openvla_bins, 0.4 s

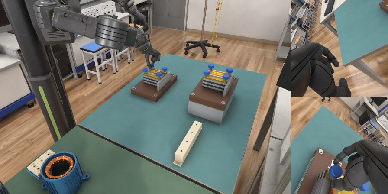R 32 -171 1108, 4 81 59, 70 -44 57, 15, tips 6 20 105, 21 58 106, 6 37 59, -8 34 54, -18 34 49. L -32 -442 1364, 4 81 58, -96 -13 25, 16, tips 14 -20 90, 14 -59 92, 5 -36 62, -8 -34 55, -18 -33 50. Base. Camera 617, -3 -81 -58

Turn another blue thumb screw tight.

128 128 128 128 128 128 0 137 143 126 122 113 124 128 128 128 128 128 128 128 128 128 128 128 128 128 128 128 49 128 128 128 128 128 128 128 128 128 128 128 128 128 128 128 128 128 128
